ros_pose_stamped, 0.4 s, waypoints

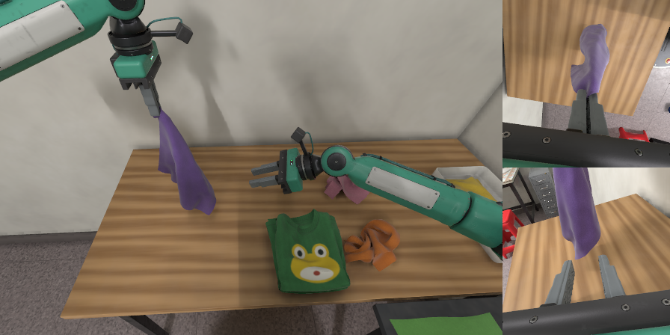R 558 -38 957, 16 90 -41, 98 -18 0, 32. L 596 179 1149, 0 0 -100, -100 -1 0, 2. Base. Head -3 46. Camera 136 -4 1432, 69 -4 -72, -5 -100 0
right_pose: {position: {x: 0.5577, y: -0.0382, z: 0.9573}, orientation: {x: -0.646, y: -0.537, z: -0.415, w: 0.348}}
right_gripper: {position: 0.0324}
left_pose: {position: {x: 0.5965, y: 0.1790, z: 1.1487}, orientation: {x: 0.710, y: -0.704, z: 0.000, w: 0.002}}
left_gripper: {position: 0.0019}
base: {forward: 0.0000, left: 0.0000, turn_left: 0.000}
head: {pan: -0.053, tilt: 0.798}

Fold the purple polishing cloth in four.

right_pose: {position: {x: 0.5580, y: -0.0376, z: 0.9563}, orientation: {x: -0.645, y: -0.538, z: -0.414, w: 0.349}}
left_pose: {position: {x: 0.5968, y: 0.1798, z: 1.1488}, orientation: {x: 0.710, y: -0.705, z: -0.001, w: 0.002}}
left_gripper: {position: 0.0000}
